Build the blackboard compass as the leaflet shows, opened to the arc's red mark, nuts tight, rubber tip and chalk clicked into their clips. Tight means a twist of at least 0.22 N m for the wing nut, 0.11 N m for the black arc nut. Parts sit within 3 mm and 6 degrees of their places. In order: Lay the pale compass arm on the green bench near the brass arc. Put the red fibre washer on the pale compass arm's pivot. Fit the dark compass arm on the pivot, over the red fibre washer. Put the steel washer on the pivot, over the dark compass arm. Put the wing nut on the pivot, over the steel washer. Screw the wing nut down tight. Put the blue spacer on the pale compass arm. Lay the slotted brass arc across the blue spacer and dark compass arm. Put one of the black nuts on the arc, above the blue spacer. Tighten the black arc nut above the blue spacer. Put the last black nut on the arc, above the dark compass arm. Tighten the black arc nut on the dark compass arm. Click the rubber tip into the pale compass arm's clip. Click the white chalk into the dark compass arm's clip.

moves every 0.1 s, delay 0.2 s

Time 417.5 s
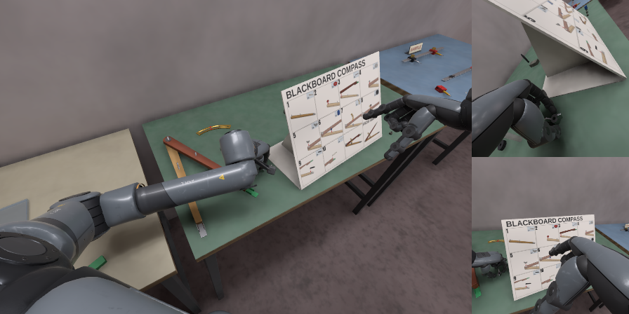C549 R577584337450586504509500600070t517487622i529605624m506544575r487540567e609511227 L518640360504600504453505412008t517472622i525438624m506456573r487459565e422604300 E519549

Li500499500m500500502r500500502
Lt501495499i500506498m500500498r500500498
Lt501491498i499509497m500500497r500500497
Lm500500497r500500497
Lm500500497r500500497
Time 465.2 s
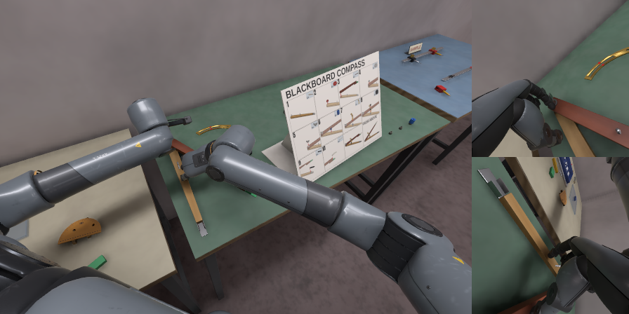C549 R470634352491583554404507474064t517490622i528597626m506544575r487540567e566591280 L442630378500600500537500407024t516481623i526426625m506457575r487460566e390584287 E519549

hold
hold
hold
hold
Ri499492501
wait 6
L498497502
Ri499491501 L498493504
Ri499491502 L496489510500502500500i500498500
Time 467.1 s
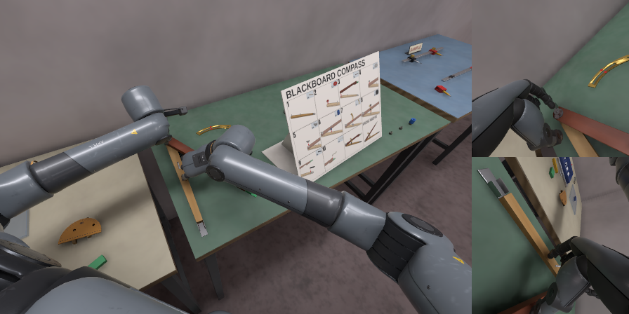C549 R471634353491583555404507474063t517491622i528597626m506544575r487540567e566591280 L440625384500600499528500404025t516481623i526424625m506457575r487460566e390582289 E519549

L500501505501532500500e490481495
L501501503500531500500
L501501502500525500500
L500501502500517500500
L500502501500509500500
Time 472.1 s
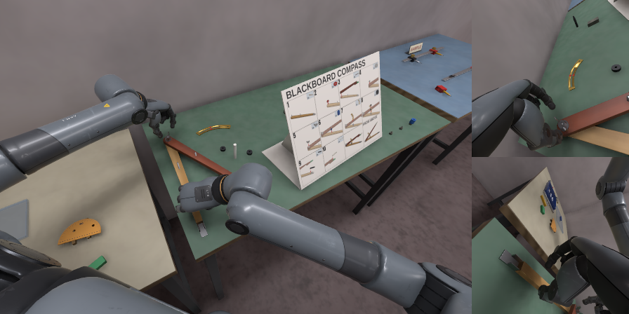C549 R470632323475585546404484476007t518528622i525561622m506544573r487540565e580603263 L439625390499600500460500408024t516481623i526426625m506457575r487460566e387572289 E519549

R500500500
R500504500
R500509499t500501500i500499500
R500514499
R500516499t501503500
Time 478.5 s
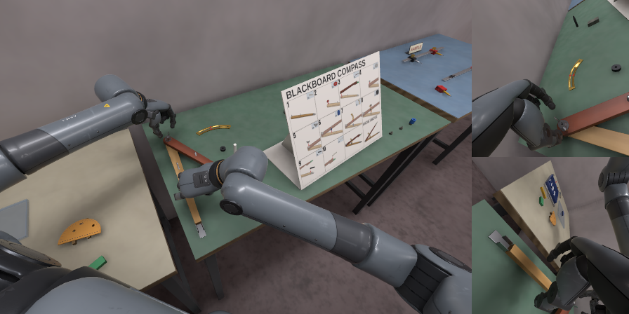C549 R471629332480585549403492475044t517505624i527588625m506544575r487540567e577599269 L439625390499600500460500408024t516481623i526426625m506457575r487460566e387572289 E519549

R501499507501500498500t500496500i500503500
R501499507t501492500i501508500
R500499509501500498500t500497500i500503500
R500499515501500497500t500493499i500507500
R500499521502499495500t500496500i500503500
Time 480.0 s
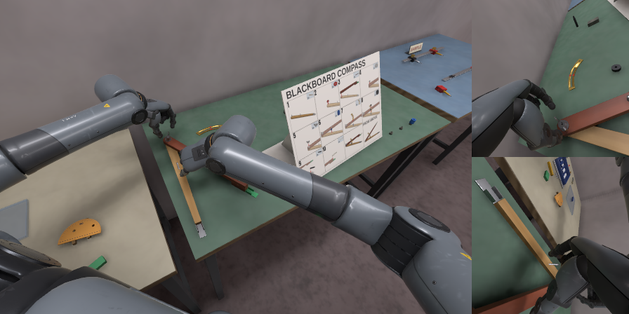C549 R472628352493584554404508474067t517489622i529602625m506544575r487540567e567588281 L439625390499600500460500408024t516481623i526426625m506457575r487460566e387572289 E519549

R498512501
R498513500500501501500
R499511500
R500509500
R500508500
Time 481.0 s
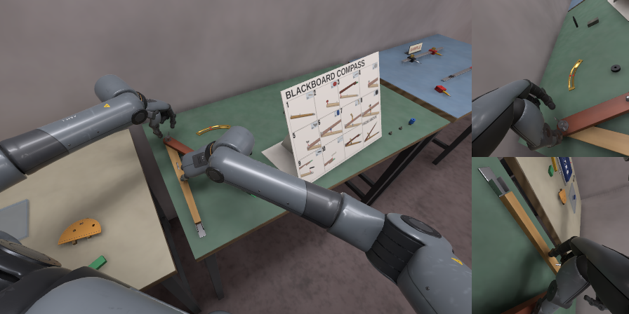C549 R470635352491584554403506475068t515488622i529601625m506544575r487540567e566591280 L439625390499600500460500408024t516481623i526426625m506457575r487460566e386572289 E519549

Ri501505499
Rt503501501
Ri501505498 Lt501498500i500502500
R501509500t504502501 L499502501500498500500t501493499i499508499m500500499
Ri500505498 L499503501500496500500t500498500i500502500m500500501
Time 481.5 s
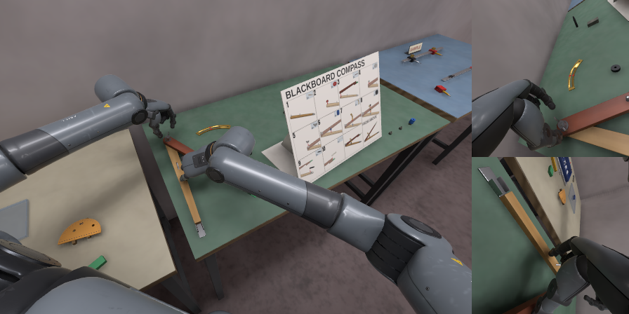C549 R470635352491584554403506475068t515488622i529603625m506544575r487540567e566591280 L439625390499600500460500408024t516481623i526426625m506457575r487460566e387572289 E519549

L499504501499494500500t500494499i499506499m500499500
Rt505503501 L499504501500491500500t501480495i498519494m500500498r500500498
Ri501506498 L499505501500485500500t500498500i500502500m500499500r500500501
L498505501500478500500t501489498i499511497m500500499r500500499
Rt505503502 L498503501500466500500t500509503i501491503m500500501r500500501
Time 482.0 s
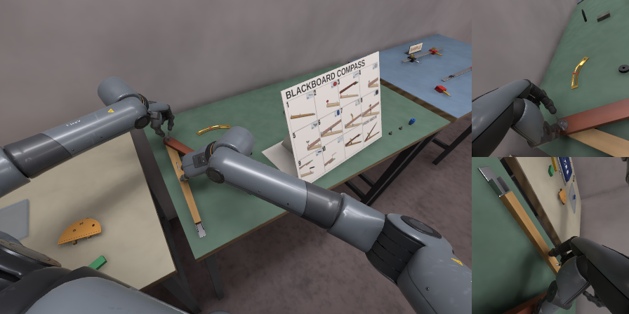C549 R470635352492583554403506475069t516488622i529603625m506544575r487540567e566591280 L439627390499600500475500403001t517466621i525442622m506456573r487460566e387574289 E519549

Rt506504502 L499501500500456499500
L499500500500451499500t499508502m500500501
Ri500502499 L499501500500449500500
L500501500499449501500e534520527
Ri500501500 L501502500499451501500t500499500i500501500
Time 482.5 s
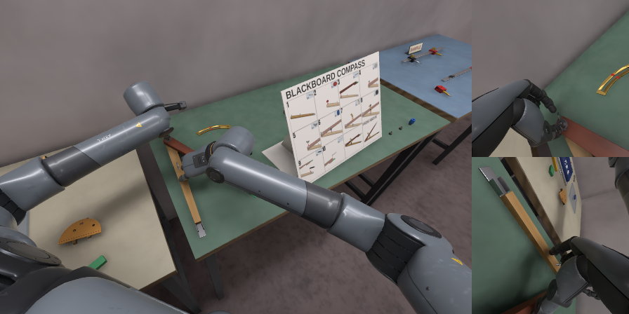C549 R471635352492583554403507475070t516488622i529606623m506544575r487540567e566591280 L438627390501600500543500410013t517474624i525433625m506456574r487460566e394584292 E519549

Rt506504501 L500504500499460501500
Ri500499501 L500508500499472500500t500497500i500502500
R500509500t507504502 L500510500500486500500t501495499i500503499
Ri500498501 L500510501500495500500t501484496i499513496m500500498r500500498
L499507501t500496500i500503500m500500501r500500501
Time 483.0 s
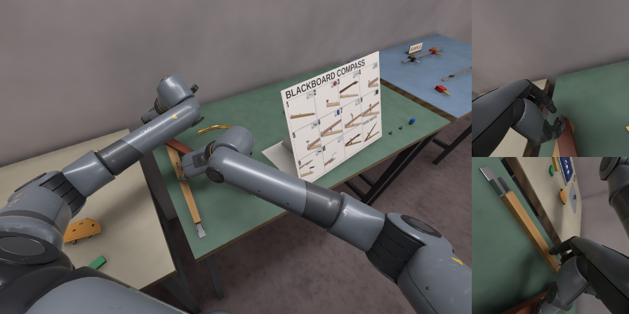C549 R470635352492583554403507475070t516487622i529605624m506544575r487540567e566591280 L439629389500600500592500461010t517472624i525435625m506456575r487460567e412593304 E519549

R501509500499500499500t507506502 L499503501t499504501i500500502m500500501r500500501
Ri500498501 Lt500502501i500496502r500500501
Lt502481494i499518493m500500498r500500498
Ri500497501 Lt503476491i498522490m500500497r500500497
L499503501499502500500t502480492i498517492m500500497r500500497
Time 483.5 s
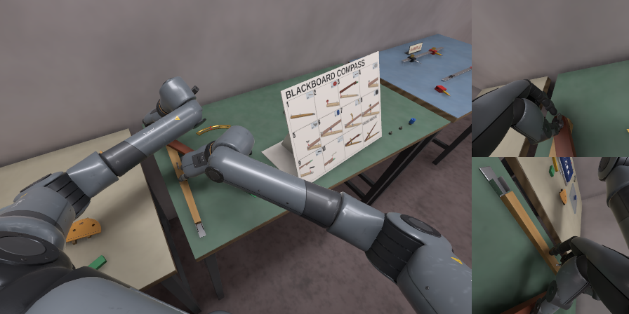C549 R470635352492583554403507475070t517488622i529605624m506544575r487540567e565591280 L439631389500600500592500462000t517465623i524443623m506456575r487460566e412594304 E519549

Rt507507502 L498503501499506501500t500507502i501490504m500500502r500500502
Ri500497501 L498503501500513501500t500508502i501488504
L498503502500523500500t500510503i501487505e478491488
Rt507508502i500497501 L499504502499531500500t499509502i500496501
L500504501499535500500t499509502i500502499
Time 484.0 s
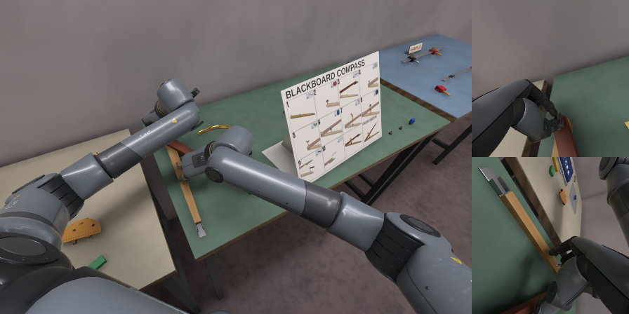C549 R470635352492583554403507475070t517487622i529605624m506544575r487540567e565591280 L438630389500600500586501450000t518464622i525439625m506456575r487460567e410593303 E519549

Rt506509502i499497501 L500504500499537500500
Rt506508502 L500505500499538500500t497508502
Rt506506501i500496501 L499505500499538500500i500501500e475480482
Rt506505501 L499505500500538500500t495506501e477477485
L500502501500538500500
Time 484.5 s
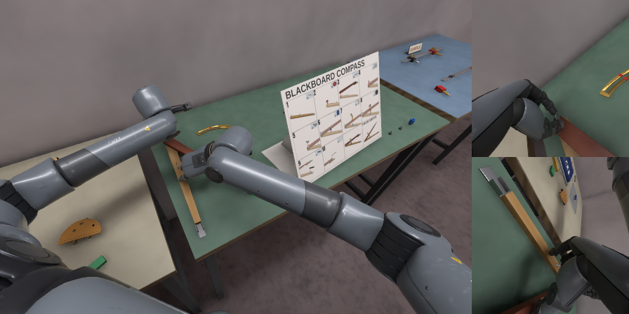C549 R470635352492583555404507475069t517488622i529604624m506544575r487540567e565591280 L438631390500600499532499405009t518472625i525438625m506456575r487460567e393584292 E519549

L500501501500538500500t497499499i500502500
L500501502500538500500t497497499
L500501502500538500500t497496499i500504499
L500501502500538500500t497495499
Ri500499500 L500501502500538500500t497494499
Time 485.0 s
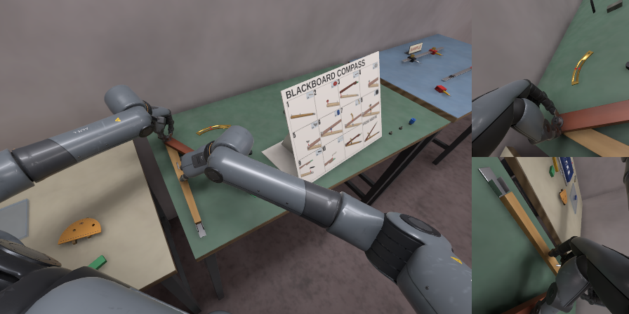C549 R470634352492583555404507475068t517488622i529602625m506544575r487540567e565591280 L439631390499600500464499407010t517473625i525438626m506456575r487460567e387572290 E519549

L499501502500538500500t498493498i500505498
Ri500500499 L499501502500538500500t497493498
L500500502500538500500t497492498i499506498
Rt505505501i500501499 L501500502500538500500t498494498
L501500502500538499500t500488496i499513496m500500498r500500498
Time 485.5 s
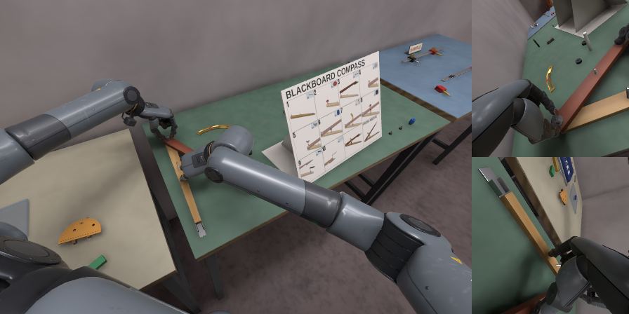C549 R470634352492583555404507475068t517488622i529602625m506544575r487540567e565591280 L439631391499600500417499444008t517471624i525437625m506456575r487460567e390571295 E519549

L501500501500538499500t501480494i498520493m500500497r500500497
Ri500502499 L501500501500535500500t501473490i498527488m500500497r500500497
Ri500502499 L501500500500527500500t501472489i498528487m500500497r500500497
Ri500503498 L501500500499519500500t499476491i498525489m500500497r500500497
Ri500504498 L500499500499510501500t498480493i498520491m500500497r500500497
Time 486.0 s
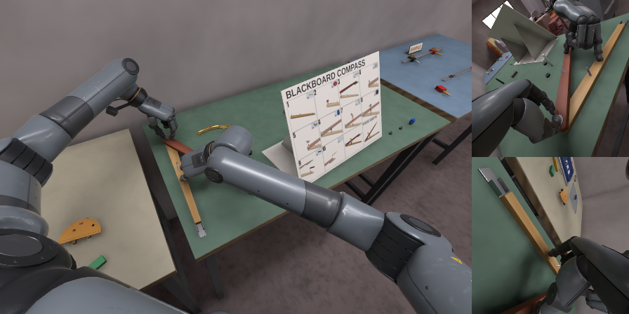C549 R470634352493583555403508475068t517489622i529602625m506544575r487540567e565591280 L440631390500600501400500509002t520466623i525440625m506456572r487460564e404575309 E519549

L500499500500504501500t497483494i498518493m500500497r500500497
Ri500505498 Lt498486495i499514494m500500497r500500497
Lt497489496i499511496m500500497
Ri501506497 Lt496492497i499509497m500500497r500499498
Lt497494498i500506498
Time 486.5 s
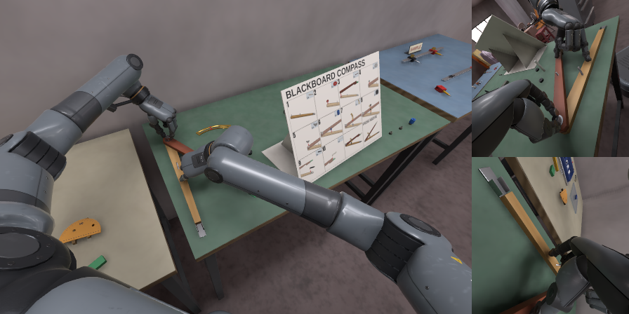C549 R470634352493583555403508475068t517489622i529603624m506544575r487540567e565591280 L440631390500600501402500518003t519467623i525440625m506456567r487460559e407575311 E519549

Ri501506497 Lt499497499i500503499m500500501
Ri501507497 L499500501t500499500i500500499r500501501
Lt500501500i500499500
Lt500501500i500499500
Ri501507497 Lt499502500i500499500
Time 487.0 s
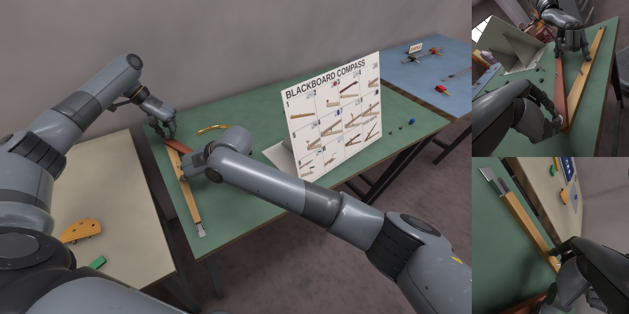C549 R470634352493583555403508475068t517489622i529604624m506544575r487540567e565591280 L440631390500600501402500518005t520468624i525438625m506456567r487460558e407575311 E519549

Lt499505500i500496500m500500501r500500501
Lt498507500i501494500m500501504r500500504
Lt498506500i501494500m500500505r500500505
Lt498502500m500500506r500500505
Li500501500r500500504
Ri500504497 Li500502500
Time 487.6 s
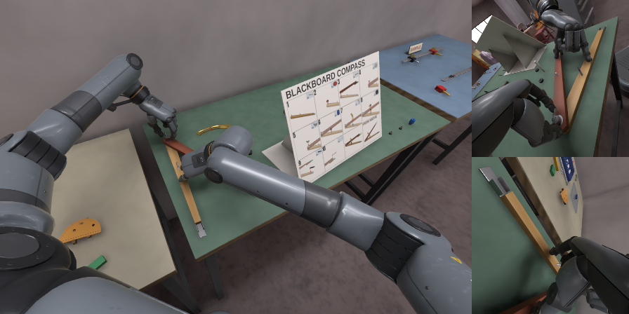C549 R470634352493583555403508475069t517489621i529607623m506544575r487540567e565591280 L440631390500600501402500518016t518476624i526431625m506456571r487460563e407575312 E519549

Lm500500501
Ri500504498 Lm500500501
hold
Ri500503498
hold
L500499501
L500495501r500500501
L500492501
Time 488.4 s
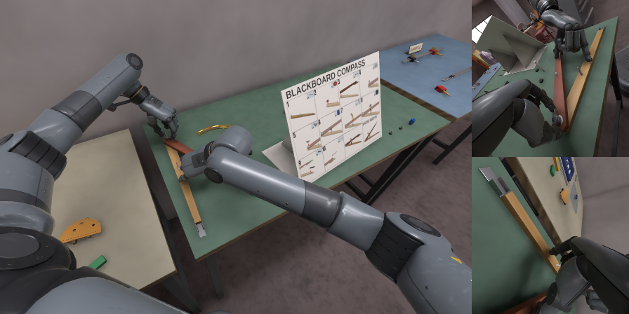C549 R470634352493583555404508475070t517489621i529606623m506544575r487540567e565591280 L440631390500600501402500518015t517476624i525432625m506456575r487460566e407575312 E519549

Ri500503498 L500492502
L500495502
Ri500503498 L500498501
Ri500503498
Ri500502498
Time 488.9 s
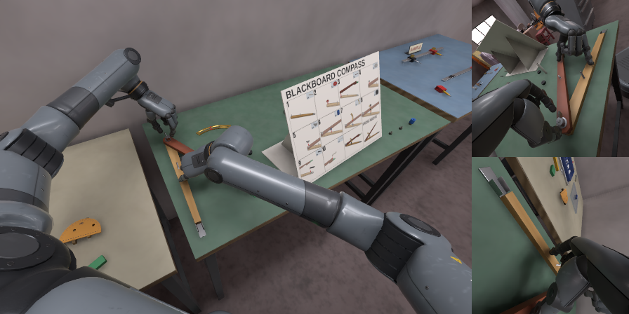C549 R470634352493583555403508475069t517489621i529606623m506544575r487540567e565591280 L440627390500600501402500518015t517476624i525432625m506456575r487460567e406573312 E519549

hold
hold
hold
hold
hold
hold
hold
hold
hold
hold
Ri500502498
hold
hold
Ri500502499
hold
hold
hold
hold
hold
Ri500501499
hold
hold
hold
Ri500502499
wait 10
Rt506505501
hold
hold
hold
hold
hold
hold
Rt506505502
hold
hold
Rt506505501
hold
Ri500503498
hold
hold
hold
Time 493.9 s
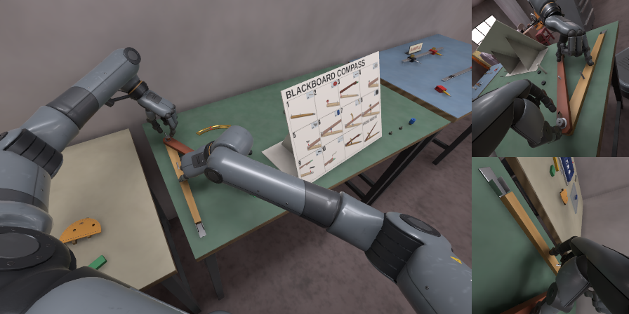C549 R470634352493583555404508475069t517489621i529606623m506544575r487540567e565591280 L440627390500600501402500518015t517476624i525432625m506456575r487460567e406573312 E519549

hold
hold
Ri500502499
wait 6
R502507501
R502505501
R501500501
R501493501
R501483500i500502499
R500476499t499500501i500501500
R500478499t495497500i500500501
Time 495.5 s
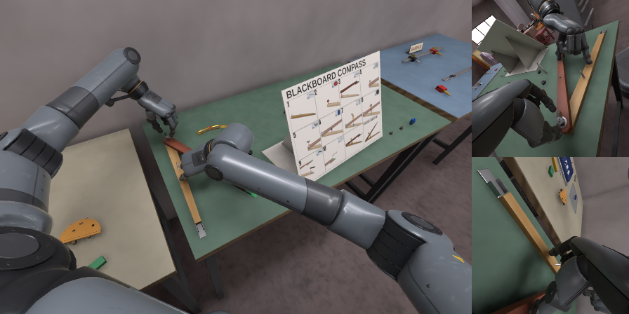C549 R471631352493584554404508475065t522492622i529604624m506544575r487540567e566589280 L440627390500600501402500518015t517476624i525432625m506456575r487460567e406573311 E519549

R500485500
R500493501t497498500
hold
hold
hold
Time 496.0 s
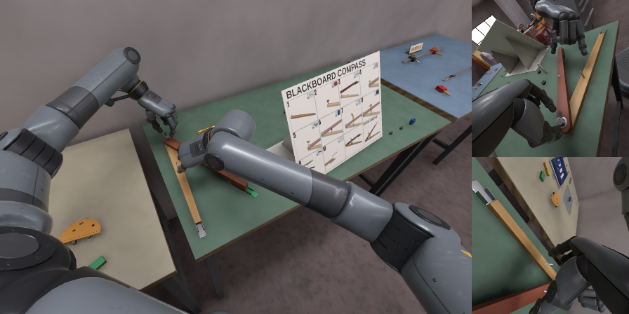C549 R471624352493584554403508475067t517489622i529602625m506544575r487540567e567587281 L440627390500600501402500518015t517476624i525432625m506456575r487460567e406573311 E519549

R505499497498502500500 L501494498499498500500
R511498495496505501500 L503485495497495500500
R520496492494510502500 L506473491496491499500
R528495489491514502500 L510462488495488499500
R536493486488518502500 L512453484493485499500e480480487
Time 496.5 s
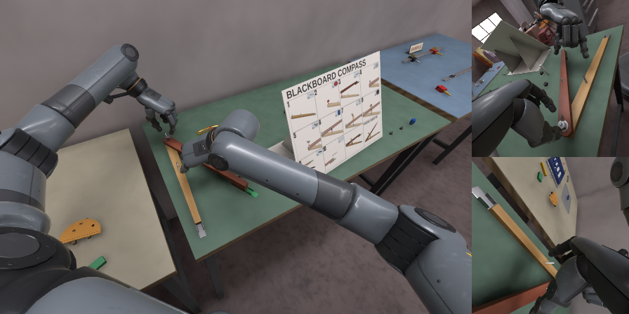C549 R474624350494586551402506480067t517489623i529602625m506544575r487540567e569587280 L441623389500600498401500513015t517476624i525432625m506456575r487460567e405573310 E519549

R541493484486520503500 L513447482491482499500
R544493483486521503500 L514444481491481499500
R545492483485522503500 L514444481491481499500
R545492483485523503500 L514444481491481498500
R545493483485522503500 L513444481491481497500e488471487
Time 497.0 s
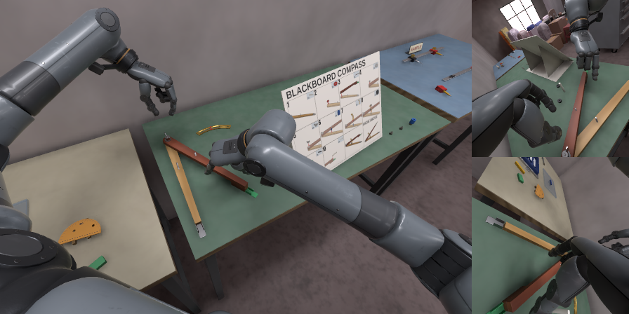C549 R495620342504595530401500515067t517489623i529602625m506544575r487540567e582592272 L448596380504599485402501482015t517476624i525432625m506456575r487460567e395562303 E519549

R546493483485522505500 L513444481491481496500e489470484
R547492483486522506500 L513444481492481496500e491469485
R547493483488522508500 L513444481492481495500
R547493482489522510500 L513444481493481494500
R548493481490522511500 L513445480493481494500
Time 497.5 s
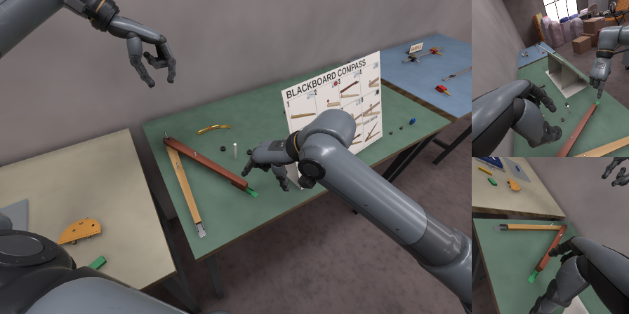C549 R522616330499600500418499557067t517489623i529602625m506544575r487540567e599596254 L456562368519594473416501445015t517476624i525432625m506456575r487460567e388544294 E519549

R548493481491522512500 L513446480493481494500
R548494482492522513500 L512451482493483495500e500475484
R548494482492522513500e511504451 L510459485494486496500e500496496
R548494482492521512500e507503452 L506471491496490497500e499503501
R545494482492521512500 L503482495498494498500e500500500
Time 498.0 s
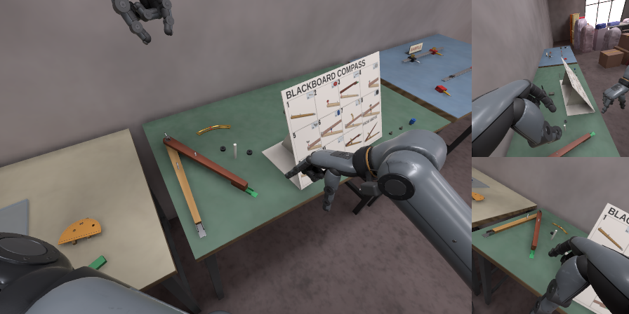C549 R547612320473596490450495586067t517489623i529602625m506544575r487540567e609598229 L463534359537588471438500421015t517476624i525432625m506456575r487460567e386530285 E519549

R540495484493518511500 L501491497499497499500e500498499
R534496486494515509500 Le500499499
R524497490496511506500 L500500500
R515498494497507504500
R507499498
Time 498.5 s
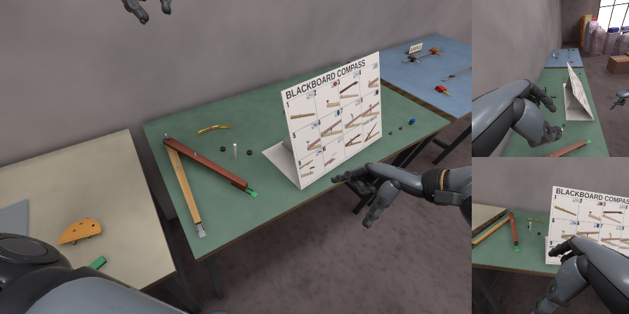C549 R566609312453588491479499598067t517489623i529602625m506544575r487540567e609598209 L464529357540587472443499418015t517476624i525432625m506456575r487460567e386530285 E519549

hold
R500500500500500500500
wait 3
L500499499
hold
L500499499
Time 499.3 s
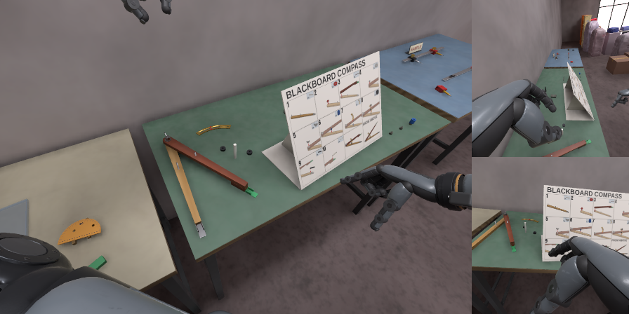C549 R568609311451587491482500598067t517489623i529602625m506544575r487540567e609598208 L464529357540587472443499418015t517476624i525432625m506456575r487460567e386530285 E519549

hold
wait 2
B500500498
B500500492
B500500481
R501500499 B500500469
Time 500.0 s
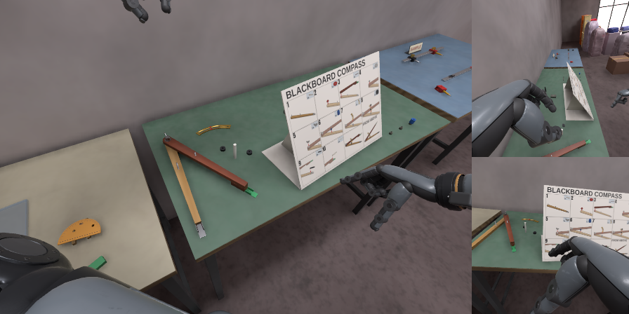C549 R568609311451587491482500598067t517489623i529602625m506544575r487540567e610598208 L464529357540587472443499418015t517476624i525432625m506456575r487460567e386530285 E519549

L502500500 B500500458
B500500450
B500500443
R501500499500501500500 L501500499 B500500436
B500500430
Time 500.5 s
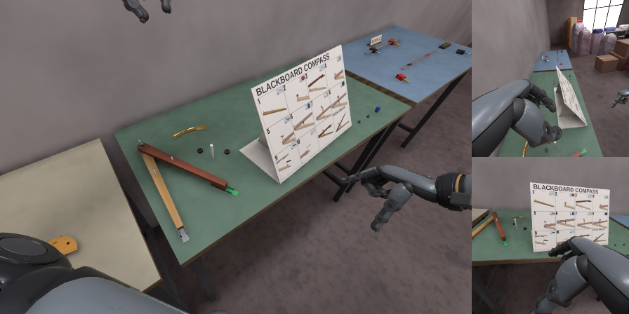C549 R568609311451587491482500598067t517489623i529602625m506544575r487540567e610598210 L464529357540587471443499418015t517476624i525432625m506456575r487460567e385529282 E519549

L501500500 B500500425
B500500422
B500500419
B500500419
B500500420
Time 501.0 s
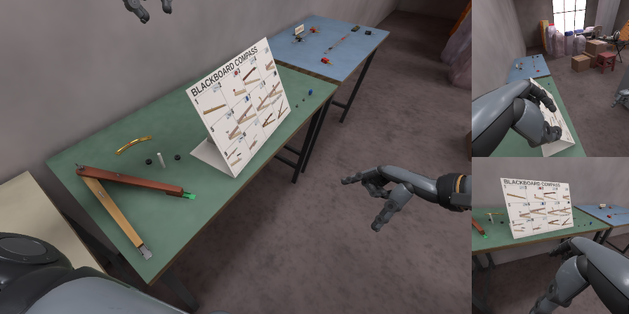C549 R568609311451587491483500599067t517489623i529602625m506544575r487540567e609598207 L464529357540587471443499418015t517476624i525432625m506456575r487460567e386529284 E519549

B500500422
B500500426
B500500431
B500500438
B500500445
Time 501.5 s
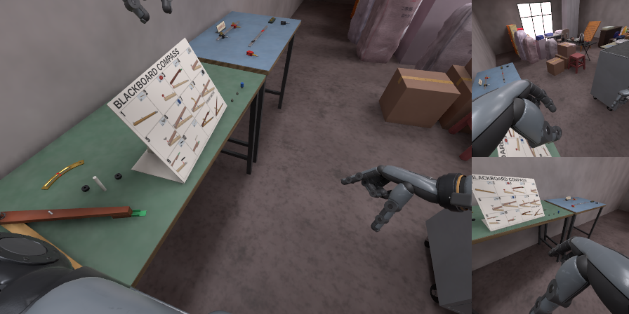C549 R568609311451587491483500599067t517489623i529602625m506544575r487540567e609598207 L464529357540587471443499418015t517476624i525432625m506456575r487460567e386529284 E519549

R499500500 B500500454
B500500463
L499500500 B500500473
L498500500 B500500483
R499500501500499500500 L498500499
